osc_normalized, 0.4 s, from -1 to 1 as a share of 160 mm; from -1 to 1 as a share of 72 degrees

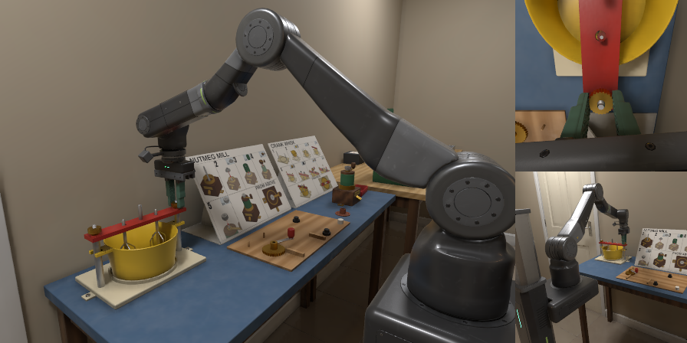R 736 50 161, 0 0 -100, 99 10 0, 25. Base. Camera 33 582 434, 60 -77 -21, -79 -61 0

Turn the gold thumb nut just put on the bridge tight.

[0.001, 0.000, 0.005, -0.001, -0.001, -0.719, 1.00, 0.000, 0.000, 0.000]
